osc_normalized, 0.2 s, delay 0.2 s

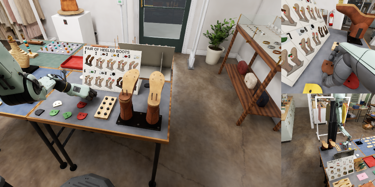R 559 116 18, 49 6 -87, 12 -99 0, 38, tips 20 17 139, 20 96 140, 8 53 89, -13 48 79. Base. Camera -103 -450 714, 73 21 -65, 29 -96 1

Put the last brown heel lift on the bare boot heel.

[-0.005, -0.001, -0.017, 0.000, 0.000, 0.000, 0.34, 0.001, 0.004, -0.009, 0.003, 0.000, -0.007, 0.000, 0.000, 0.000, 0.000, 0.000, 0.000, 0.000, 0.000, 0.000]
